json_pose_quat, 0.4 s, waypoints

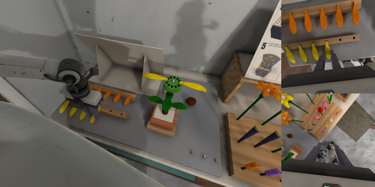R 335 -300 1103, 0 0 -100, -77 -64 0, 63. L 302 361 813, 0 0 -100, 18 -98 0, 21. Base. Head 28 50. Camera 138 36 1331, 56 30 -77, 47 -88 0
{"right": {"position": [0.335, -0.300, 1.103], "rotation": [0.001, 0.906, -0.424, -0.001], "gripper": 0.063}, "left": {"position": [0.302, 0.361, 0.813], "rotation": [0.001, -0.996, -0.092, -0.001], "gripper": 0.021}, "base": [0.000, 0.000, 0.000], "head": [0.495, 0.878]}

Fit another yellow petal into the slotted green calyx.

{"left": {"position": [0.304, 0.353, 0.841], "gripper": 0.000}}
